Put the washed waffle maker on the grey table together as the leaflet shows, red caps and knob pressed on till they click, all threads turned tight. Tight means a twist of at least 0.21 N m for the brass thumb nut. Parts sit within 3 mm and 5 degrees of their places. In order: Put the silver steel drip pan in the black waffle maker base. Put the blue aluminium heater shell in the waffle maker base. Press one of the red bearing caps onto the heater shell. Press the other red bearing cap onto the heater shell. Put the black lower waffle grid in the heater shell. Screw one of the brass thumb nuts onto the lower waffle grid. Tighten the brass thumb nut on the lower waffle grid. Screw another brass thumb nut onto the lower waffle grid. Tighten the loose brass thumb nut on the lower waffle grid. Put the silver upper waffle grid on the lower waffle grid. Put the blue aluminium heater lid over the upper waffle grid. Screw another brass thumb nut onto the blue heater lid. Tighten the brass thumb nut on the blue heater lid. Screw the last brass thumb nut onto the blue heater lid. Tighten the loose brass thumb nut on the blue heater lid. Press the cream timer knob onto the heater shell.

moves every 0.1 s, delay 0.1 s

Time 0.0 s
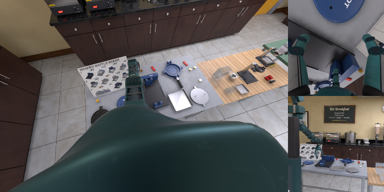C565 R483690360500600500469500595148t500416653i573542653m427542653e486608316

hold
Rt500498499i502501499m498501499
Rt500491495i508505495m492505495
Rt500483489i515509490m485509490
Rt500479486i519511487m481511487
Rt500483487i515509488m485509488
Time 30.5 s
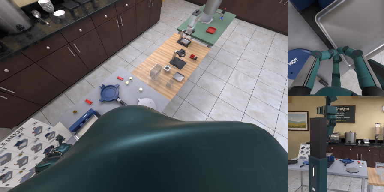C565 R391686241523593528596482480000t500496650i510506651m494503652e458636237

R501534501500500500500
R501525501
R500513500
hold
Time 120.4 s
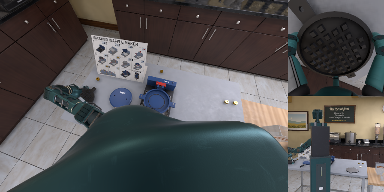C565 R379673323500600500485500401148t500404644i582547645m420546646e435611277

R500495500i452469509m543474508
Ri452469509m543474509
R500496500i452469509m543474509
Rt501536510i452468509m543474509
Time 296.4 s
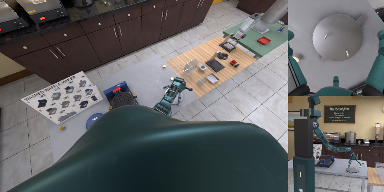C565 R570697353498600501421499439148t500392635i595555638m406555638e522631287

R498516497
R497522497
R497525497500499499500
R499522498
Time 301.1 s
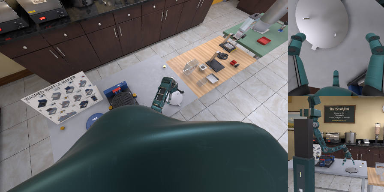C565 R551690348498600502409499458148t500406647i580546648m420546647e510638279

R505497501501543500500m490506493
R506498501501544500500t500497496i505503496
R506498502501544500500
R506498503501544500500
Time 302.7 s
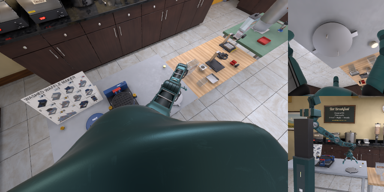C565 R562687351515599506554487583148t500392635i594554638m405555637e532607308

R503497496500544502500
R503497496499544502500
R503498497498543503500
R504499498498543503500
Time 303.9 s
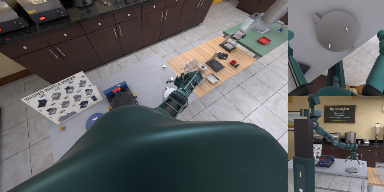C565 R568685350493599485558492419148t500392635i594554638m405555637e539614296

R504500500500539501500
R504500500500531501500
R503500500500522500500
R501500500500511500500
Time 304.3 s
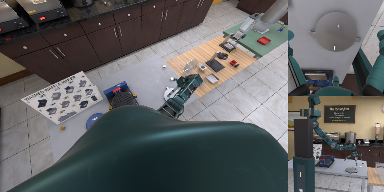C565 R570685351485598491507492401148t500392635i594554638m405555637e536622290

hold
hold
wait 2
R500500499499500500500
hold
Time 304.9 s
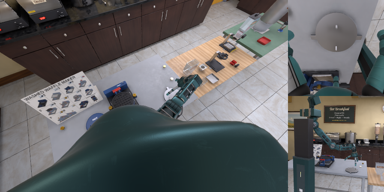C565 R570685351484598492497492400148t500392635i594554638m405555637e534623289

hold
hold
R499502500
R499508500e499510499
R500516500e499519499
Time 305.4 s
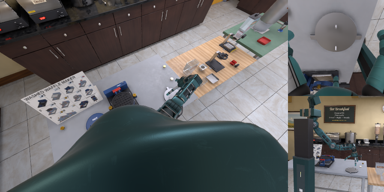C565 R570685350484598491497491400148t500392635i594554638m405555637e535623289

R500521500e500523499
R500519500e500520499
R500512500e500513499
hold
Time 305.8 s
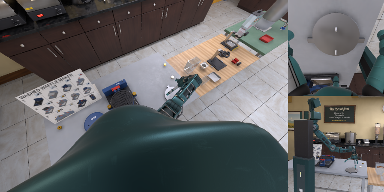C565 R570685350484598491497491400148t500392635i594554638m405555637e534623289

hold
hold
hold
hold
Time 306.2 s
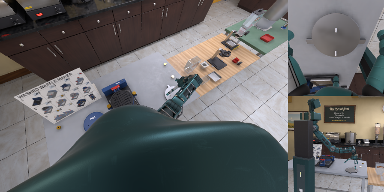C565 R570684350484598491497491400148t500392635i594554638m405555637e534623289

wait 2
R500508500
R501517500501501500500
R501523500
R501525500
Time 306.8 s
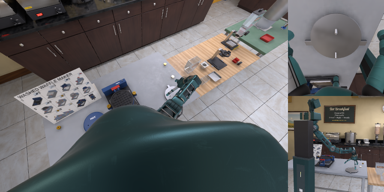C565 R570688350484598492496491400148t500392635i594554638m405555637e535623289

R501522500
R500517500
R500513500
R500510500500500499500
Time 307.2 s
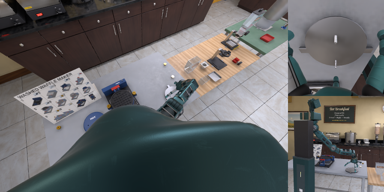C565 R571697350484598492496491400148t500392635i594554638m405555637e536621290

R500505500
hold
R500500500
hold
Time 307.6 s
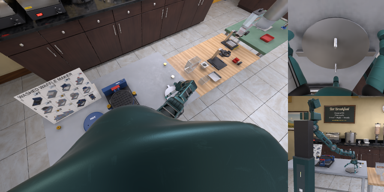C565 R571700350485598492496491400148t500392635i594554638m405555637e537620291

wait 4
Rt500503503i497498502m503498502
Rt500508507i492495505m508495505
R500499500t500512510i489494508m511494508
Rt500511509i490494508m511494508
Rt500510507i490494507m509495507
Rt500509506i489493508m511494508
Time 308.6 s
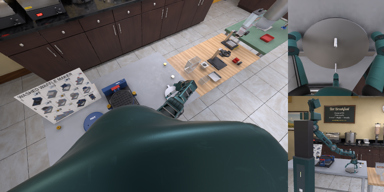C565 R571700350485599492496492400148t500403644i585549644m415549644e537620291

Rt500510505i489494506m511494506
Rt500504502i501500500m511494504
Rt500496497m511494502
Ri501501499m509495501
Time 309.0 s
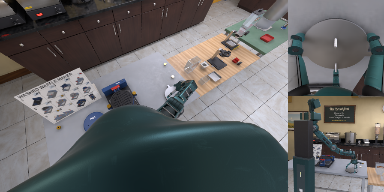C565 R571699351485599493496492400148t500409649i579546649m427542652e537620291

Rm511494500
Rm510494500
Rm510494500
Rt500506504i497498501m501500500
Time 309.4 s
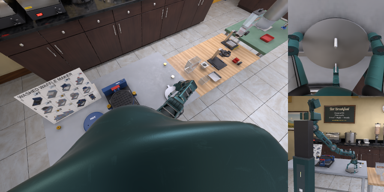C565 R571700350485599492496491400148t500404646i581547648m440535652e537620291

Rt500521509i479488508m518490501
Rt500535510i459476509m536479496
Rt500545508i445468506m551471488
hold
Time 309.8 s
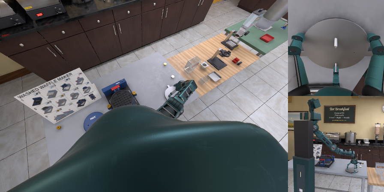C565 R571699351485599493496492400148t500409649i578545649m443533653e537621291

hold
Ri445469505m550471488
Ri445469505
hold
hold
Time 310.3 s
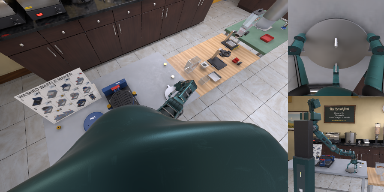C565 R571699351486599493495493400146t500411650i578545649m443533653e536621291

R499500499
R499499499
R499498499i445470505m551472487
R499496499i445470505
R499494499t500541506i444470505m551472487
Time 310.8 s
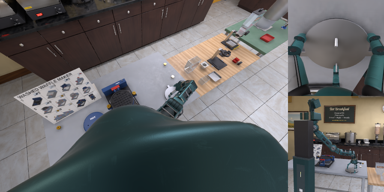C565 R571699350485599493496492400146t500412650i578545649m443533653e536621290

R500494500i444470505m551472487
R501495501t500540506i444470505m552472487
Ri444470505m552472487
R500497500i444471505m552472487
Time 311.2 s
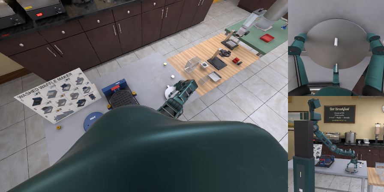C565 R571698350485599492496492400146t500412650i578545649m443533653e536621290

Ri444471505m552472487
Ri443471505m552473488
Rt500537504i446469505m549472488
Rt500528497i460477486m520488490
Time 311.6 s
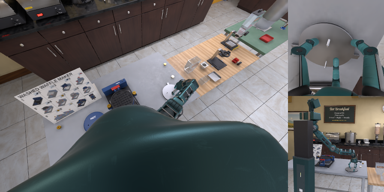C565 R572695352486599495496495400065t500443656i542524657m484509645e536622291

Rt500526493i471483488
Rt500512496i483490493m496502503
Rt500486499i526515503m461522513
Rt500471501i536521506m456525512
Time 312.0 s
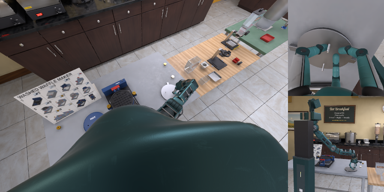C565 R571696351485599494496493400023t500468650i516509647m492505642e536622289

Rt500465500i530517503m463521507
Rt500473498i522513500
Rt500493500i518511500
R499502499t500501501i505503500
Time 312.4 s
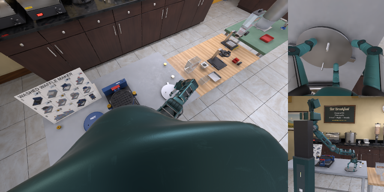C565 R571696351485599493496493400104t500433651i550529652m451528653e536622290

R499491499t500506502i499499500
R499486499t500507502
Rt500506501
R499498499
